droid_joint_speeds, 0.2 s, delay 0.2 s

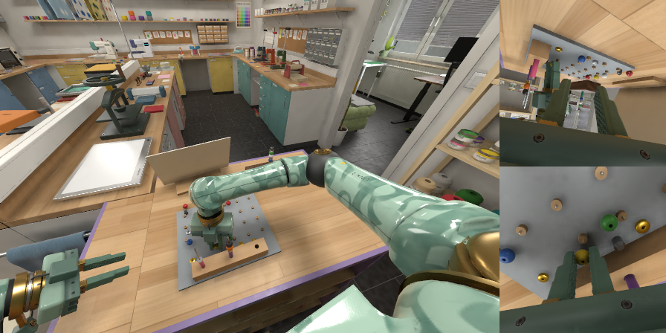R joints 76 22 -92 99 109 -98 -47, 389 -41 34, -16 7 -98, -44 -90 0, 17. L joints 93 71 -118 119 -52 25 100, 406 182 111, 21 -79 -57, 97 25 0, 30. Torso joints 357. Base. Head -25 41. Camera 136 -36 552, 69 -32 -65, -43 -90 0

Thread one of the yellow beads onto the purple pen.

[0.51, 0.12, 0.07, 0.37, 0.59, -0.20, 0.33, 1.00, 0.00, 0.00, 0.00, -0.01, 0.01, 0.00, -0.01, 0.72, 0.000, 0.000, 0.000, 0.00, 0.00, 0.00]
